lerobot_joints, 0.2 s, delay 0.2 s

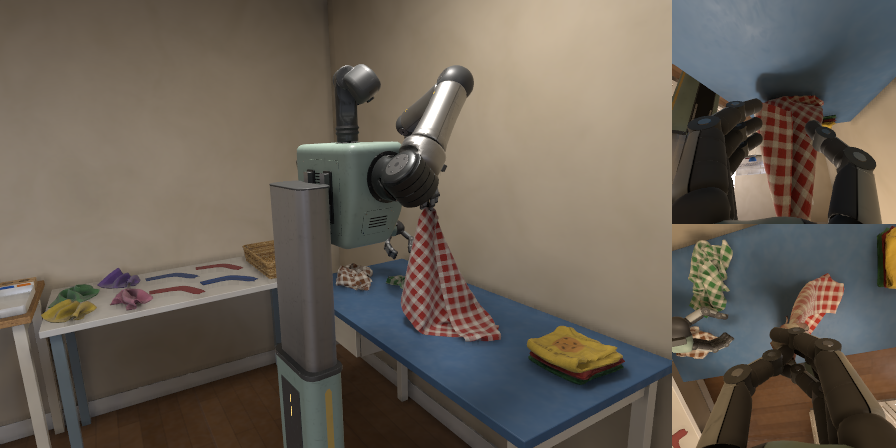R joints 136 -10 -112 95 -59 30 -62, 471 127 1284, 22 0 -98, -20 -98 -4, 0, tips 0 2 140, 23 -6 141, 0 16 150, -23 -5 141. L joints 98 58 -128 81 -48 48 -83, 515 328 1059, -13 -63 -77, 93 -34 13, 50, tips 0 34 145, 23 -33 147, 0 -33 147, -23 -33 147. Torso joints 922. Base. Camera -630 -1044 1559, 51 84 -21, 85 -53 -5
{"right_j1.pos": 135.7, "right_j2.pos": -10.0, "right_j3.pos": -111.8, "right_j4.pos": 94.6, "right_j5.pos": -59.3, "right_j6.pos": 30.1, "right_j7.pos": -61.7, "right_grip.pos": 0, "right_thumb_x.pos": 0.0, "right_thumb_y.pos": 1.9, "right_thumb_z.pos": 140.3, "right_index_x.pos": 23.0, "right_index_y.pos": -5.5, "right_index_z.pos": 140.9, "right_middle_x.pos": 0.0, "right_middle_y.pos": 16.0, "right_middle_z.pos": 149.5, "right_ring_x.pos": -23.0, "right_ring_y.pos": -5.1, "right_ring_z.pos": 141.4, "left_j1.pos": 98.4, "left_j2.pos": 58.0, "left_j3.pos": -127.9, "left_j4.pos": 80.8, "left_j5.pos": -48.1, "left_j6.pos": 47.6, "left_j7.pos": -83.2, "left_grip.pos": 39, "left_thumb_x.pos": 0.0, "left_thumb_y.pos": 34.4, "left_thumb_z.pos": 144.9, "left_index_x.pos": 23.0, "left_index_y.pos": -32.9, "left_index_z.pos": 146.7, "left_middle_x.pos": 0.0, "left_middle_y.pos": -33.0, "left_middle_z.pos": 146.6, "left_ring_x.pos": -23.0, "left_ring_y.pos": -32.9, "left_ring_z.pos": 146.7, "t1.pos": 922.3, "forward.pos": 0.0, "left.pos": 0.0, "turn_left.pos": 0.0}

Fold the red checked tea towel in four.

{"right_j1.pos": 135.6, "right_j2.pos": -10.0, "right_j3.pos": -111.8, "right_j4.pos": 94.7, "right_j5.pos": -59.2, "right_j6.pos": 29.9, "right_j7.pos": -61.6, "right_grip.pos": 0, "right_thumb_x.pos": 0.0, "right_thumb_y.pos": 13.7, "right_thumb_z.pos": 132.6, "right_index_x.pos": 23.0, "right_index_y.pos": -5.8, "right_index_z.pos": 140.7, "right_middle_x.pos": 0.0, "right_middle_y.pos": -7.5, "right_middle_z.pos": 140.1, "right_ring_x.pos": -23.0, "right_ring_y.pos": -4.9, "right_ring_z.pos": 140.8, "left_j1.pos": 98.0, "left_j2.pos": 50.5, "left_j3.pos": -125.9, "left_j4.pos": 79.7, "left_j5.pos": -52.2, "left_j6.pos": 42.3, "left_j7.pos": -93.7, "left_grip.pos": 40, "left_thumb_x.pos": 0.0, "left_thumb_y.pos": 34.5, "left_thumb_z.pos": 144.8, "left_index_x.pos": 23.0, "left_index_y.pos": -32.3, "left_index_z.pos": 146.7, "left_middle_x.pos": 0.0, "left_middle_y.pos": -32.5, "left_middle_z.pos": 146.5, "left_ring_x.pos": -23.0, "left_ring_y.pos": -32.5, "left_ring_z.pos": 146.6, "t1.pos": 923.9, "forward.pos": -0.1, "left.pos": 0.1, "turn_left.pos": 0.0}
